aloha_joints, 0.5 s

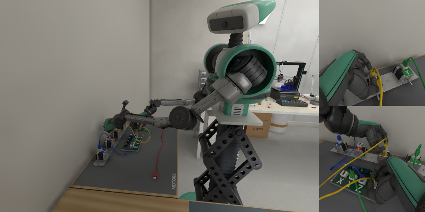R joints 10 20 -24 94 41 -46 26, 489 -47 45, -2 61 -79, 100 6 2, 1, tips 17 35 107, 19 57 108, 7 44 74, -10 40 66, -21 39 60. L joints 44 2 -39 48 50 -34 23, 628 -54 61, -1 -62 -78, -100 5 -3, 10, tips 18 -29 107, 18 -63 109, 7 -45 63, -10 -43 55, -22 -41 51. Torso joints 381. Base. Camera 269 892 562, 9 -94 -34, -99 -10 2
[0.766, 0.042, -0.685, 0.831, 0.866, -0.587, 0.399, 0.10, 0.018, -0.029, 0.107, 0.018, -0.063, 0.109, 0.007, -0.045, 0.063, -0.010, -0.043, 0.055, -0.022, -0.041, 0.051, 0.175, 0.345, -0.422, 1.638, 0.722, -0.795, 0.452, 0.01, 0.017, 0.035, 0.107, 0.019, 0.057, 0.108, 0.007, 0.044, 0.074, -0.010, 0.040, 0.066, -0.021, 0.039, 0.060, 0.381, 0.000, 0.000, 0.000]

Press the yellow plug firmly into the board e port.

[0.770, 0.038, -0.685, 0.822, 0.871, -0.585, 0.392, 0.11, 0.018, -0.028, 0.106, 0.017, -0.066, 0.108, 0.007, -0.043, 0.074, -0.010, -0.041, 0.063, -0.021, -0.039, 0.058, 0.183, 0.336, -0.430, 1.598, 0.735, -0.769, 0.429, 0.00, 0.018, 0.043, 0.102, 0.020, 0.047, 0.103, 0.007, 0.044, 0.071, -0.010, 0.040, 0.063, -0.020, 0.039, 0.057, 0.381, 0.000, 0.000, 0.000]
